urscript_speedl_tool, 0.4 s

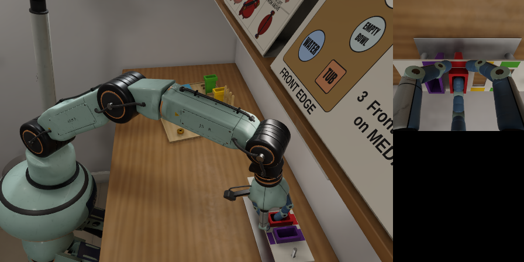R 181 644 470, 15 99 2, 39 -7 92, 27, tips 0 -22 147, 19 11 147, -19 11 147. Base. Camera 756, 0 62 79, 100 0 0

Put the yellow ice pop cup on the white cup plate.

speedl(in_tool([0.005, -0.004, -0.029, -0.05, -0.07, 0.00]), a=5)
rq_move(208)
set_thumb([0.000, 0.003, 0.001])
set_index([0.000, 0.000, 0.000])
set_middle([0.000, 0.000, 0.000])
set_base([0.000, 0.000, 0.000])
